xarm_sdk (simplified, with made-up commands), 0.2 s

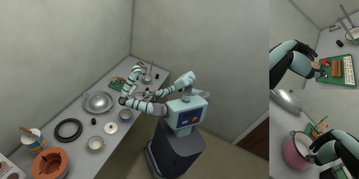R 424 195 84, 27 21 -94, 73 59 34, 16, tips 13 25 105, 18 53 105, 3 54 105. L 523 301 322, 18 -3 -98, -97 16 -18, 37, tips 13 -14 105, 18 -64 106, 3 -64 105. Base. Camera -560 752 1312, 64 -28 -71, -32 -94 8
right.set_servo_cartesian([424.0, 195.2, 83.9, 160.0, 0.1, 129.1])
right.set_gripper_position(169)
right.move_thumb(13.0, 25.1, 104.6)
right.move_index(17.7, 53.4, 105.1)
right.move_middle(3.5, 54.0, 105.3)
left.set_servo_cartesian([522.5, 301.5, 322.1, -169.6, -0.1, -99.7])
left.set_gripper_position(390)
left.move_thumb(12.7, -14.4, 105.0)
left.move_index(17.6, -64.0, 105.6)
left.move_middle(3.0, -63.8, 105.4)
base.move(0.0, 0.0, 0.0)

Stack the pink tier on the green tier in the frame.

right.set_servo_cartesian([424.2, 194.8, 80.7, 160.0, -0.1, 128.8])
right.set_gripper_position(171)
right.move_thumb(13.0, 24.9, 104.7)
right.move_index(17.7, 53.6, 105.1)
right.move_middle(3.5, 54.5, 105.2)
left.set_servo_cartesian([522.7, 301.6, 322.3, -169.6, -0.1, -99.7])
left.set_gripper_position(392)
left.move_thumb(12.8, -14.2, 105.0)
base.move(-0.1, 0.1, 0.0)
